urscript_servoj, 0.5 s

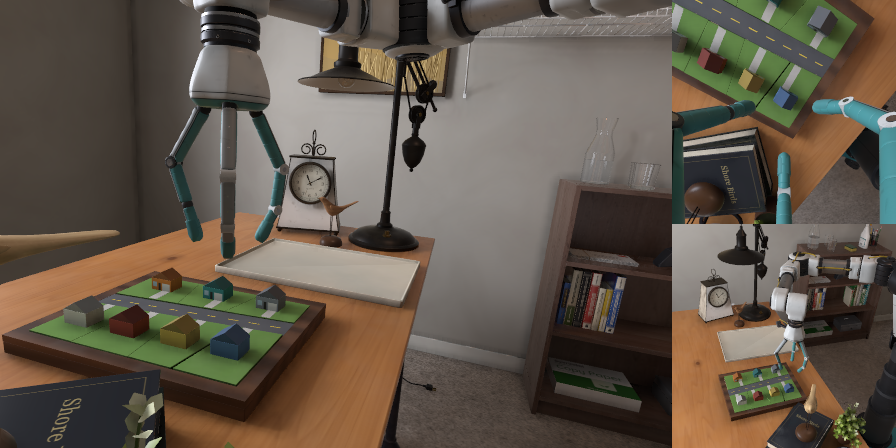R joints 86 46 -90 99 -95 87 61, 502 -153 175, 0 0 -100, -99 12 0, 71, tips 0 -42 199, 37 21 199, -36 21 199. Torso joints 391. Base. Camera 312 265 297, 15 -96 -22, -98 -17 7
servoj([1.4989, 0.7978, -1.5669, 1.7346, -1.6497, 1.5220, 1.0568])
rq_move(151)
set_thumb([0.000, -0.042, 0.199])
set_index([0.037, 0.021, 0.199])
set_middle([-0.036, 0.021, 0.199])
set_torso([0.391])
set_base([0.000, 0.000, 0.0000])

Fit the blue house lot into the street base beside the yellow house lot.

halt
